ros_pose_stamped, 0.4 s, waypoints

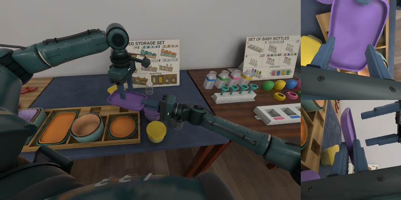R 425 203 163, -9 100 -1, 0 1 100, 10. L 422 280 204, 0 0 -100, -100 -7 0, 54. Base. Head 24 43. Camera 105 34 521, 67 30 -68, 41 -91 0
right_pose: {position: {x: 0.4255, y: 0.2028, z: 0.1632}, orientation: {x: 0.033, y: -0.710, z: -0.703, w: 0.031}}
right_gripper: {position: 0.0099}
left_pose: {position: {x: 0.4220, y: 0.2799, z: 0.2043}, orientation: {x: -0.731, y: 0.682, z: -0.003, w: 0.001}}
left_gripper: {position: 0.0539}
base: {forward: 0.0000, left: 0.0000, turn_left: 0.000}
head: {pan: 0.417, tilt: 0.752}

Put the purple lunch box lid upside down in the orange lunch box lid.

right_pose: {position: {x: 0.4262, y: 0.2013, z: 0.1638}, orientation: {x: 0.033, y: -0.709, z: -0.704, w: 0.031}}
right_gripper: {position: 0.0000}
left_pose: {position: {x: 0.4219, y: 0.2802, z: 0.2043}, orientation: {x: -0.732, y: 0.682, z: -0.003, w: 0.001}}
base: {forward: 0.0000, left: 0.0002, turn_left: 0.000}
